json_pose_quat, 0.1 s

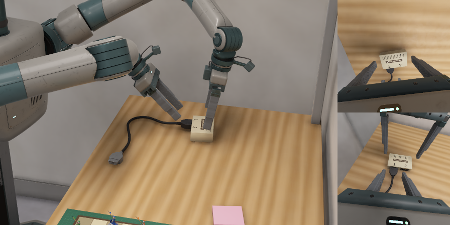R 498 277 65, 64 20 -74, 29 -96 0, 60. L 603 283 71, -17 -5 -99, 29 -96 0, 128. Camera 1083 -1206 912, -34 81 -47, 92 39 1
{"right": {"position": [0.498, 0.277, 0.065], "rotation": [0.054, -0.923, -0.137, -0.355], "gripper": 0.060}, "left": {"position": [0.603, 0.283, 0.071], "rotation": [0.012, 0.985, 0.147, -0.086], "gripper": 0.128}}

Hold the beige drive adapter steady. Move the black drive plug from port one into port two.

{"right": {"position": [0.507, 0.280, 0.051]}, "left": {"position": [0.599, 0.282, 0.046]}}
